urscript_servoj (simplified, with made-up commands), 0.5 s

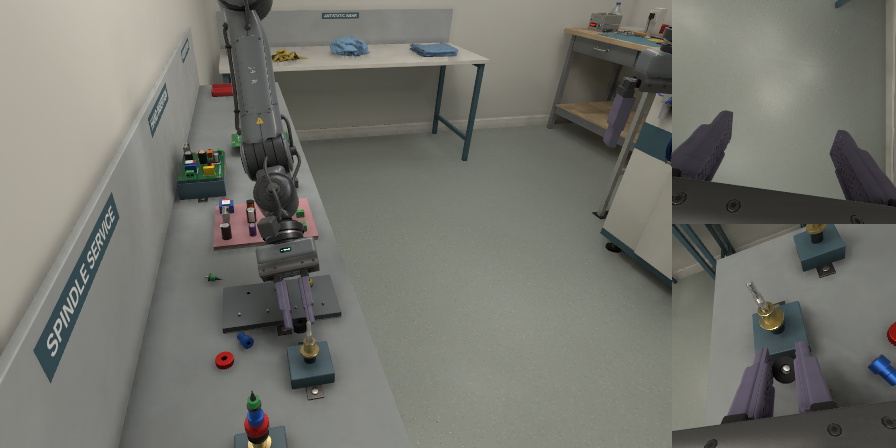R joints -2 59 -57 67 24 -2 -92, 399 -557 951, 77 -9 -63, -22 -97 -13, 23. L joints 91 1 -109 76 -70 6 -49, 493 -30 1205, 0 -2 -100, -57 -82 2, 94. Torso joints 741. Base. Camera 873 -699 1436, -78 33 -53, 39 92 1
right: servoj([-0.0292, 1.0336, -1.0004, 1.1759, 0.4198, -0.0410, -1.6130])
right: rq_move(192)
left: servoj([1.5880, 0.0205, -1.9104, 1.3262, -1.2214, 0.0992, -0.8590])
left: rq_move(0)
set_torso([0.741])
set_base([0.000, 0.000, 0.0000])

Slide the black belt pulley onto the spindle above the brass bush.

right: servoj([0.0992, 1.2201, -0.8595, 1.5489, -0.0676, -0.5791, -1.3799])
right: rq_move(251)
left: servoj([1.5882, 0.0212, -1.9104, 1.3278, -1.2220, 0.0989, -0.8584])
